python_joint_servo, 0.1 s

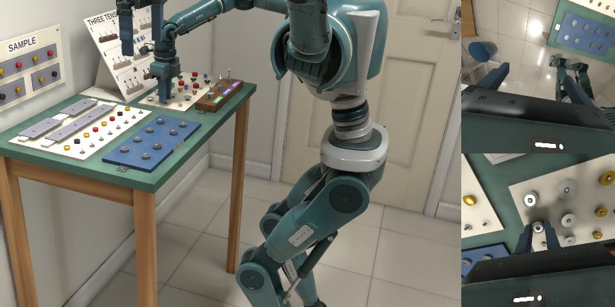R joints 97 10 -113 72 -77 71 -120, 524 -31 889, 0 0 -100, -3 -100 0, 25. L joints 10 130 1 94 130 -98 4, 333 464 1205, 0 0 -100, 0 -100 0, 110. Torso joints 386. Base. Camera -126 1332 1466, 26 -85 -45, -95 -32 5
right.servo_j([1.685, 0.177, -1.972, 1.260, -1.339, 1.244, -2.090])
right.gripper.move(0.025)
left.servo_j([0.167, 2.264, 0.015, 1.638, 2.273, -1.704, 0.063])
left.gripper.move(0.110)
torso.move(0.386)
base.move(0.000, 0.000, 0.000)

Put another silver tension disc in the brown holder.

right.servo_j([1.745, 0.212, -1.974, 1.323, -1.306, 1.261, -2.077])
right.gripper.move(0.021)
left.servo_j([0.169, 2.264, 0.014, 1.640, 2.273, -1.704, 0.064])
